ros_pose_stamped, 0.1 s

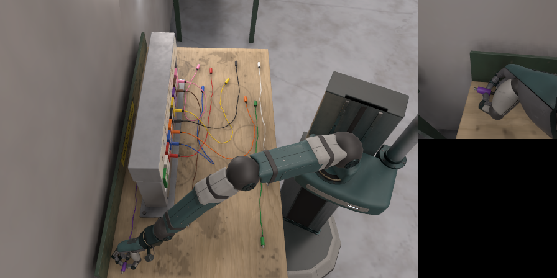R 622 -527 26, 58 6 -81, 11 -99 1, 2, tips 18 35 106, 18 60 107, 7 44 63. Base. Camera 760 -126 1340, -49 -24 -84, -44 90 0
pose: {position: {x: 0.6220, y: -0.5268, z: 0.0257}, orientation: {x: -0.950, y: -0.055, z: -0.308, w: 0.014}}
gripper: {position: 0.0019}
thumb: {thumb_x: 0.0179, thumb_y: 0.0353, thumb_z: 0.1061}
index: {index_x: 0.0184, index_y: 0.0600, index_z: 0.1073}
middle: {middle_x: 0.0065, middle_y: 0.0444, middle_z: 0.0633}
base: {forward: 0.0000, left: 0.0000, turn_left: 0.000}

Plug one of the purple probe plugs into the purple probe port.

pose: {position: {x: 0.6280, y: -0.5180, z: 0.0671}, orientation: {x: -0.942, y: -0.058, z: -0.330, w: 0.002}}
gripper: {position: 0.0000}
thumb: {thumb_x: 0.0181, thumb_y: 0.0401, thumb_z: 0.1040}
index: {index_x: 0.0183, index_y: 0.0562, index_z: 0.1059}
middle: {middle_x: 0.0066, middle_y: 0.0445, middle_z: 0.0633}
